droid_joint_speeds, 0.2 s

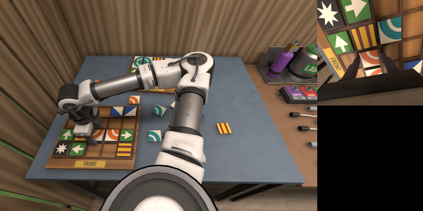R joints 22 94 -97 127 -92 82 15, 536 250 37, 1 0 -100, 100 -1 1, 64. Torso joints 630. Base. Head 0 52. Camera 245 0 595, 62 0 -79, 0 -100 0

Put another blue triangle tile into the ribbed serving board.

[0.13, 0.08, 0.14, 0.06, 0.15, 0.06, -0.03, 0.42, 0.000, 0.000, 0.000, 0.00, 0.00, 0.00]
